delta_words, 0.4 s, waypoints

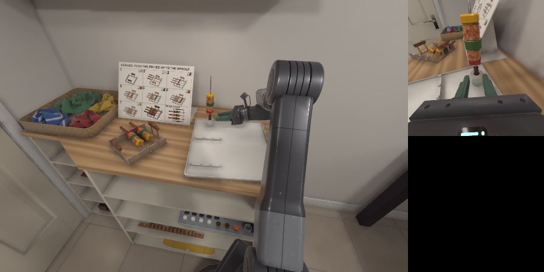R 76 481 744, -88 34 34, 36 0 93, 30. Base. Head 40 39. Camera 673, 0 63 78, 100 0 0

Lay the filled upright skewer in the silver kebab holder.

R left 34 down 8 away 13 B500500500 E500500
